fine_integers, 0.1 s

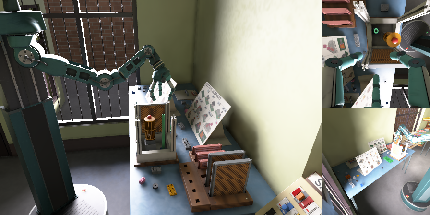R 482 439 1091, 1 -2 -100, -97 -25 -1, 76, tips 0 -46 152, 40 23 153, -40 23 152. Base. Camera 1145 -425 1565, -55 71 -44, 79 61 -1
48160,43939,109092,24788,-19160,389,7563,0,-4630,15237,3996,2307,15267,-3975,2295,15249,0,0,0

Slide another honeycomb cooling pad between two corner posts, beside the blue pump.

48230,43927,109062,24780,-19154,362,7648,0,-4704,15238,4051,2281,15269,-4059,2362,15230,4994,-19,-82
